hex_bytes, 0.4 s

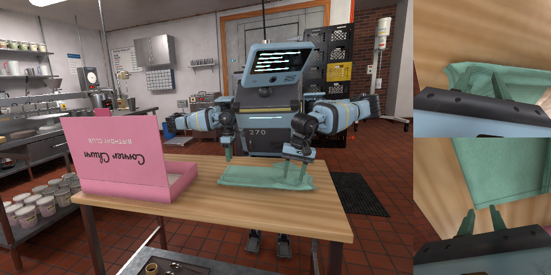R 86 384 1105, 0 100 0, -34 0 -94, 34. L 305 378 822, -16 99 6, -92 -17 34, 46. Base. Camera 436, -2 24 97, 100 7 0

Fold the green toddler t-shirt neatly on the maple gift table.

800800800800800800B1157E8AD7098B37F5A459E4800800800
